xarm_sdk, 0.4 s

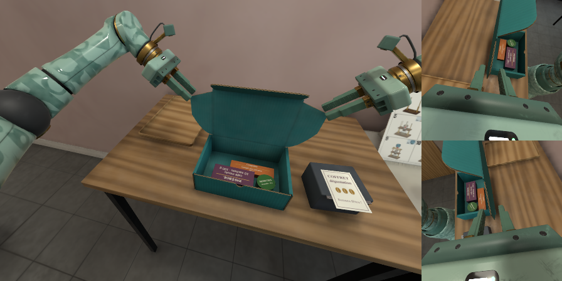R 629 -183 227, 3 73 -68, 100 -1 4, 31. L 629 192 231, 1 -73 -69, -100 3 -4, 30. Base. Head 14 42. Camera 203 20 455, 72 18 -67, 24 -97 0
right.set_servo_cartesian([629.3, -182.6, 227.1, 177.0, -46.8, 91.8])
right.set_gripper_position(236)
left.set_servo_cartesian([628.9, 192.1, 230.6, -176.5, -46.6, -94.0])
left.set_gripper_position(230)
base.move(0.0, 0.0, 0.0)
head.move(14.0, 42.1)

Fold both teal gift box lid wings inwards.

right.set_servo_cartesian([628.8, -161.8, 205.2, 176.7, -46.7, 90.9])
right.set_gripper_position(66)
left.set_servo_cartesian([628.0, 165.7, 206.3, -176.0, -47.0, -92.8])
left.set_gripper_position(60)
base.move(0.1, -0.2, 0.0)
head.move(14.1, 42.2)
